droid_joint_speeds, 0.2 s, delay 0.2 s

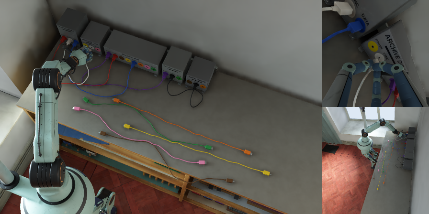R joints -24 54 85 46 -29 29, 710 235 878, 83 1 -55, 28 -87 40, 4, tips 0 -14 146, 1 0 139, -11 11 147. Torso joints 286. Base. Camera -202 -557 2512, 41 15 -90, 36 -93 0

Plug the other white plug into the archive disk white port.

[0.01, 0.02, -0.03, 0.00, 0.02, -0.01, 0.95, 0.000, 0.000, 0.000, 0.000, 0.000, 0.000, 0.000, 0.000, 0.000, 0.000, 0.000, 0.000, 0.00]
